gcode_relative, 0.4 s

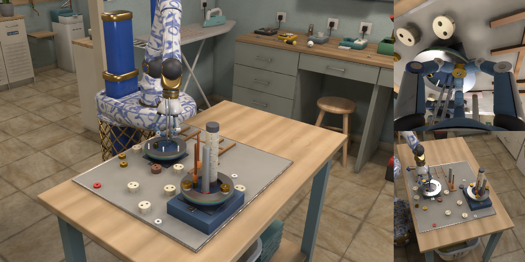R 357 -251 890, 6 -16 -98, 75 66 -6, 19, tips 0 -18 132, 15 9 131, -14 7 131. Base. Camera 1190 -1189 1538, -54 72 -45, 80 60 1

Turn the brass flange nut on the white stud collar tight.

G91 G1 X-0.3 Y2.0 Z0.9 A0.2 B0.0 C4.7 S3.9
M100 (thumb) 0.0 -14.0 10.0
M100 (index) 15.9 10.4 15.3
M100 (middle) -15.4 8.7 15.6
